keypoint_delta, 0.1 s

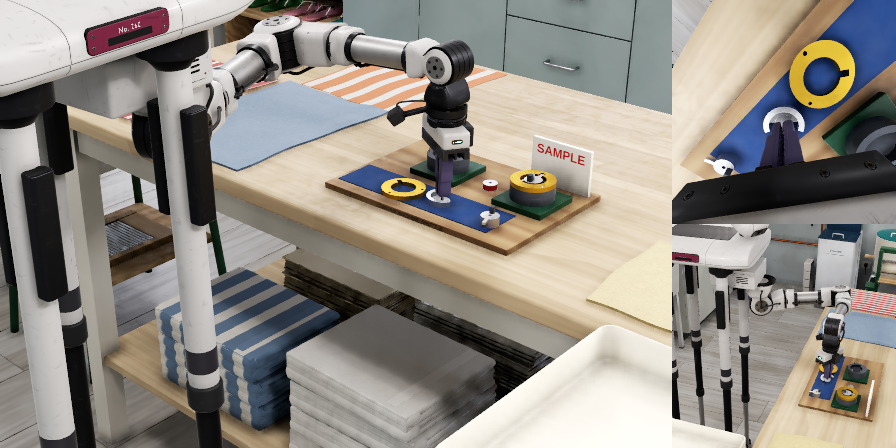R 173 794 1751, -1 100 1, -25 -1 97, 4. Base. Camera 834, -1 44 90, 100 1 0

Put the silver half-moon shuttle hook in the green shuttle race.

R500485501500500505501500496 B500500500
